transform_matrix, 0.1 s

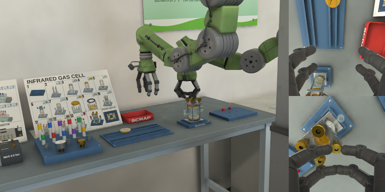R 519 38 128, 10 -9 -99, 65 76 0, 12, tips 20 -14 131, 18 14 131, -18 5 129, -18 -5 129. L 562 233 179, 0 0 -100, 100 -1 0, 74, tips 19 45 146, 18 -45 147, -18 -45 146, -18 45 146. Base. Camera -702 881 467, 87 -44 -21, -46 -89 -5
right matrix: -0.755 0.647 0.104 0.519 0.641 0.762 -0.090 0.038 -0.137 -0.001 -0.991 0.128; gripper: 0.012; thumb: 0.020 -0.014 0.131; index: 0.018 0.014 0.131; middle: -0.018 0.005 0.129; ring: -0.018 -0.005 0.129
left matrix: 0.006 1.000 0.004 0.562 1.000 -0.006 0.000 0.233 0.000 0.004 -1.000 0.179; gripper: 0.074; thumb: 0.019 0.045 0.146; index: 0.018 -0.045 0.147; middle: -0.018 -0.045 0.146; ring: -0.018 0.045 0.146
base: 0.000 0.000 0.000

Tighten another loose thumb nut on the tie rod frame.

right matrix: -0.714 0.693 0.097 0.519 0.686 0.721 -0.097 0.036 -0.137 -0.002 -0.991 0.128; gripper: 0.000; thumb: 0.018 0.006 0.116; index: 0.018 -0.015 0.109; middle: -0.018 -0.018 0.110; ring: -0.018 0.018 0.110
left matrix: 0.006 1.000 0.004 0.562 1.000 -0.006 0.001 0.232 0.001 0.004 -1.000 0.179; ring: -0.018 0.046 0.146
